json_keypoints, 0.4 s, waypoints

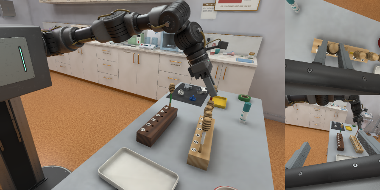R 524 -173 1198, 1 99 -12, 92 4 40, 110. L 823 346 1043, 54 5 -84, 10 -100 0, 24. Camera 876 -243 1265, -46 79 -42, 86 51 3
{"right": {"points": [522.3, -291.9, 1212.3, 464.1, -175.0, 1172.6, 583.3, -170.4, 1224.1]}, "left": {"points": [757.3, 339.7, 1143.9, 824.7, 324.2, 1043.4, 820.4, 367.8, 1043.3]}}

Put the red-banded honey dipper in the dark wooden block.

{"right": {"points": [522.3, -291.0, 1212.6, 464.1, -174.2, 1172.7, 583.3, -169.5, 1224.2]}, "left": {"points": [601.7, 346.3, 1152.0, 666.9, 336.2, 1051.2, 666.9, 356.2, 1051.3]}}
